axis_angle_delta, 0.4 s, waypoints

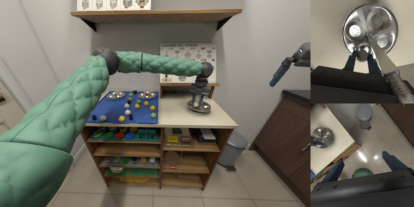R 571 -362 280, 33 -9 -94, -26 -97 0, 110. L 776 -105 66, -1 1 -100, -32 -95 -1, 32. Base. Camera 149 16 397, 85 21 -49, 23 -97 -1

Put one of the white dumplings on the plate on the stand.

right position: 0.0 0.2 0.1; rotation: -0.88 -0.33 0.34 0.1
left position: 0.2 -0.4 -2.2; rotation: -0.59 -0.40 -0.70 0.8; gripper: 3.1
base: 0.0 0.0 0.0
